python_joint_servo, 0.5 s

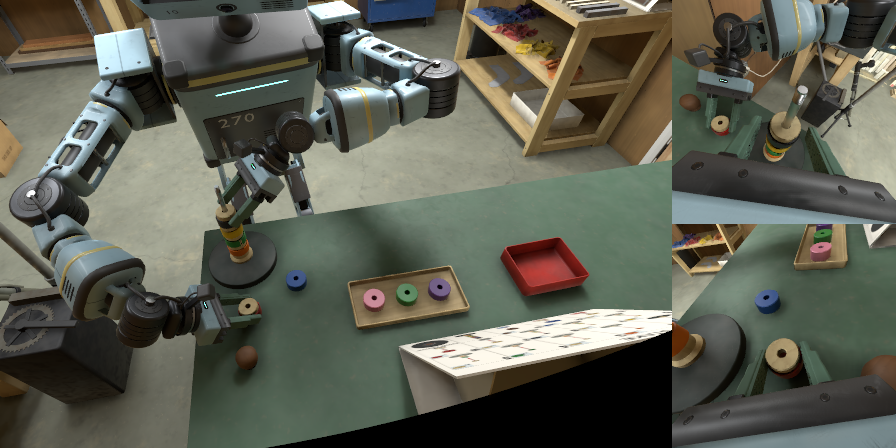R joints 101 41 -87 73 -46 65 -86, 567 -149 19, -14 78 -61, 98 18 0, 44. L joints 123 21 -94 116 -107 36 24, 421 -126 170, 13 -78 -61, -99 -16 0, 62. Torso joints 385. Camera 992 -92 709, -63 21 -75, 36 93 -3
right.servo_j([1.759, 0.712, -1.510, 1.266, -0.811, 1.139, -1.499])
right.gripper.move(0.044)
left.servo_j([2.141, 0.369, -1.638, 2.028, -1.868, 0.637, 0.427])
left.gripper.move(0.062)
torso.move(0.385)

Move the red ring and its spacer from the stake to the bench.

right.servo_j([1.758, 0.713, -1.510, 1.267, -0.812, 1.138, -1.500])
right.gripper.move(0.028)
left.servo_j([2.119, 0.338, -1.644, 2.000, -1.905, 0.634, 0.442])
